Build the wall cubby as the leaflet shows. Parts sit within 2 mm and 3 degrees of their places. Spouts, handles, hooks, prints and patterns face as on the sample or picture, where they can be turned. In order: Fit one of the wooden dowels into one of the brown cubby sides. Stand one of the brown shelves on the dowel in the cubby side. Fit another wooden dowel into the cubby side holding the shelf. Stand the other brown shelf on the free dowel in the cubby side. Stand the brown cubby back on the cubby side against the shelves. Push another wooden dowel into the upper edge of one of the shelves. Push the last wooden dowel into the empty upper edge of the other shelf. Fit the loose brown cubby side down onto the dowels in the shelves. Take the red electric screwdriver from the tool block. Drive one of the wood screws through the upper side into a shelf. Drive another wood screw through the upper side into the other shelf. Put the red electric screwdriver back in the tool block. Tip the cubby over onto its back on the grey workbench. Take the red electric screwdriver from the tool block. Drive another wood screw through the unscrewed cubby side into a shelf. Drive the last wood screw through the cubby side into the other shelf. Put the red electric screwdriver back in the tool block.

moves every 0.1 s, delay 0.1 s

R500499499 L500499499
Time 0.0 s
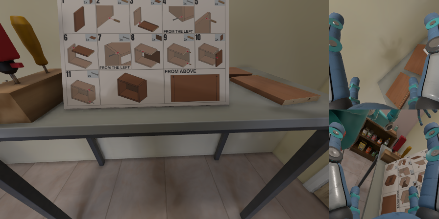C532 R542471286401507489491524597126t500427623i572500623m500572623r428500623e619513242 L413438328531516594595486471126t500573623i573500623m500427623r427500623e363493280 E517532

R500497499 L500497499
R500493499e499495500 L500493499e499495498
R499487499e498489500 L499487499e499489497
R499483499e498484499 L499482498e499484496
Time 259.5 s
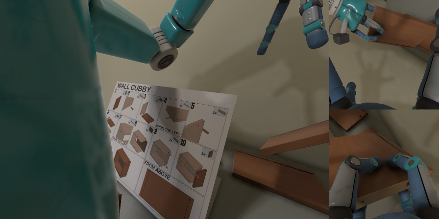C519 R592519299486569571591537482019t500487622i513500622m500520622r480500622e590511196 L563486303554582481421541454126t500583618i597500607m500417618r401500606e495488353 E560520

Rt501523484i468503475m503462469r535503473
R499498499500500500500t501523484i468503475m503462469r535503473 B500500500
Rt501523484i468503476m503463470r535503473 L494502508500499501500
Rt501523484i469503476m503463470r535503473 L489508522500497502500
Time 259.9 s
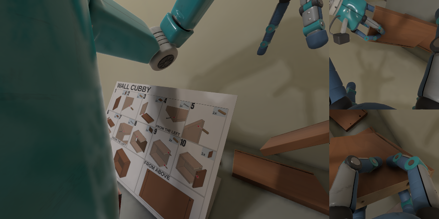C519 R592519299486569571591537482019t500487622i513500622m500520622r480500622e590511196 L562486305553582481421540453126t500583618i597500607m500417618r401500606e494488353 E560520

Rt501523484i468503476m503463470r535503473 L482512533500496503500
Rt501523484i468503475m503462469r535503473 L477514539500496504500
Rt501523484i468503475m503462469r535503473 L477516543500495505500
Rt501523484i468503476m503463470r535503473 L478517545500494505500
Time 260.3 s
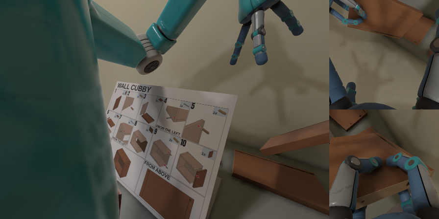C519 R592519299486569571591537482019t500487622i513500622m500520622r480500622e590511196 L553494324549586484423535447126t500583618i597500607m500417618r401500606e479492359 E560520

Rt501523484i469503477m503463470r535503473 L476517545500494505500
Rt501523484i468503477m503463470r535503474 L474517543500495504500
Rt501523484i468503475m503462469r535503473 L473517542500495504500
Rt501523484i468503475m503462469r535503473 L473518542500494505500
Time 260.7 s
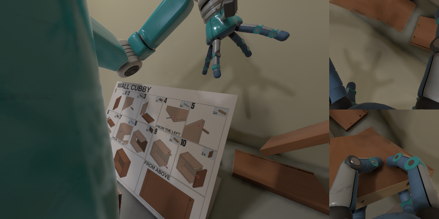C519 R592519299486569571591537482019t500487622i513500622m500520622r480500622e590511196 L543501341545588487425530441126t500583618i597500607m500417618r401500606e461495362 E560520

Rt501523484i468503476m503463469r535503473 L471518540500494505500
Rt501523484i469503477m503463470r535503473 L469518539500494505500e467503498
Rt501523484i469503477m503463470r535503474 L467518538500494505500
Rt501523484i468503476m503462469r535503473 L467518536500494505500
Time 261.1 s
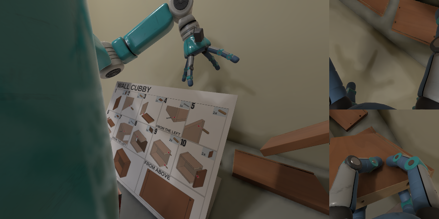C519 R592519299486569571591537482019t500487622i513500622m500520622r480500622e590511196 L530510358539591491428524435126t500583618i597500607m500417618r401500606e446496361 E560520

Rt501523484i468503476m503462469r535503474 L466518535501494505500
Rt501523484i468503476m503463469r535503473 L464518534501494505500
Rt501523484i469504477m503463470r535503474 L463518533500494506500
Rt501523484i469504477m503463470r535503474 L462519532500494506500
